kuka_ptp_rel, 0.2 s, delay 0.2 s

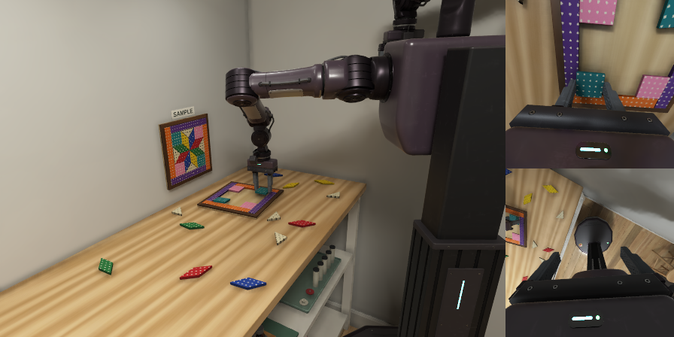R joints 164 12 -108 109 -57 68 -164, 307 28 471, 0 0 -100, 0 -100 0, 110. L joints 63 88 -90 98 -63 -4 75, 353 487 37, 0 -1 -100, 41 91 -1, 48. Torso joints 765. Base. Camera -807 433 528, 94 8 -33, 7 -100 -4

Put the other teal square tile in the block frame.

R: PTP_REL {A1 -0.02, A2 -0.08, A3 -0.03, A4 -0.07, A5 0.01, A6 0.01, A7 -0.02}
L: PTP_REL {A1 0.00, A2 -0.04, A3 -0.02, A4 -0.09, A5 0.01, A6 0.03, A7 -0.04}
L: GRIP(38.5)
